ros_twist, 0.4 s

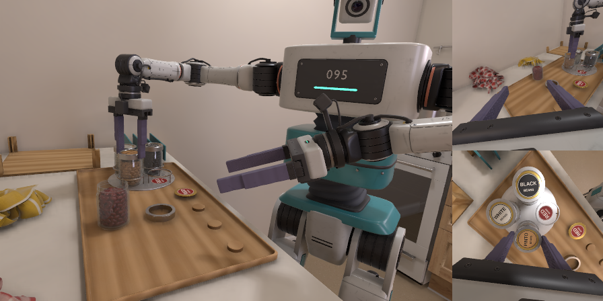R 348 -527 114, 0 0 -100, -24 97 0, 72. L 436 -80 175, 47 -81 -34, -86 -50 0, 104. Base. Camera 854 227 348, -77 -59 -24, -62 79 6

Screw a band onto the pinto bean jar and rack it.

right_twist: {linear: {x: 0.001, y: 0.001, z: -0.006}, angular: {x: 0.00, y: 0.00, z: 0.00}}
right_gripper: {position: 0.062}
left_twist: {linear: {x: 0.000, y: 0.000, z: 0.000}, angular: {x: 0.00, y: 0.00, z: 0.00}}
left_gripper: {position: 0.104}
cmd_vel: {linear: {x: 0.000, y: 0.000}, angular: {z: 0.000}}
